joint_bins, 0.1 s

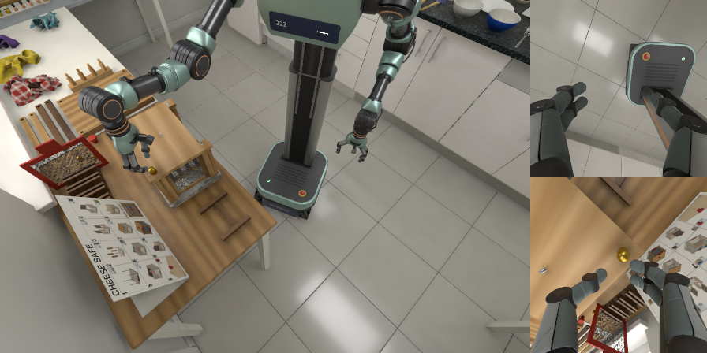R joints 56 9 53 5 -109 -22, 658 -318 1072, 0 0 -100, 96 29 0, 32, tips 0 -25 145, 12 24 147, -12 24 146. L joints -48 12 108 9 -59 94, 115 290 731, 0 0 -100, 1 -100 0, 90, tips 0 54 145, 12 -53 147, -12 -53 147. Torso joints 834. Base. Camera 919 223 1734, -46 -22 -86, -40 92 -2

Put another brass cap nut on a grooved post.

129 134 125 131 130 102 65 128 128 128 128 128 128 128 128 128 128 128 128 128 128 128 182 128 128 128 128 128 128 128 128 128 128 128 128 128
